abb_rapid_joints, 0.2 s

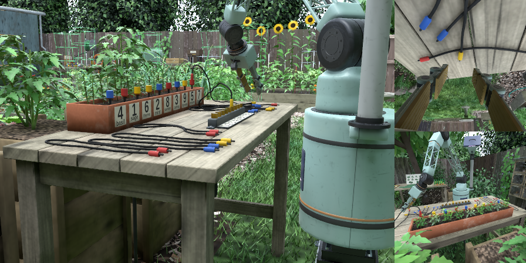R joints 46 39 114 -87 34 -35, 468 -716 82, -15 -64 -76, 94 -33 10, 58. Torso joints 33. Camera 20 1204 228, 35 -92 -18, -93 -36 1
MoveAbsJ [45.7,39.2,113.8,-87.0,33.5,-35.4], vmax, fine, tool0;
g_MoveTo 58.4;
Set_torso [32.6];

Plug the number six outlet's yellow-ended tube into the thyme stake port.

MoveAbsJ [43.9,42.4,111.8,-85.8,39.7,-36.8], vmax, fine, tool0;
